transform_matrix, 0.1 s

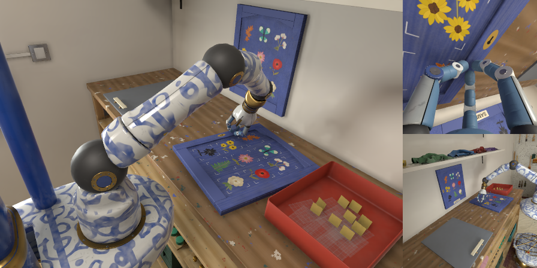R 634 185 44, 7 45 -89, 12 88 45, 8, tips 0 -11 147, 10 6 147, -11 6 147. Base. Camera -29 -462 593, 51 68 -53, 81 -59 3
matrix: -0.991 0.118 0.065 0.634 0.135 0.884 0.448 0.185 -0.004 0.453 -0.891 0.044; gripper: 0.008; thumb: 0.000 -0.011 0.147; index: 0.010 0.006 0.147; middle: -0.011 0.006 0.147
base: 0.000 0.000 0.000

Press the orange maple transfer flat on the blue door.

matrix: -0.991 0.119 0.065 0.634 0.136 0.884 0.448 0.185 -0.004 0.453 -0.892 0.040; thumb: 0.000 -0.011 0.146; middle: -0.010 0.006 0.146
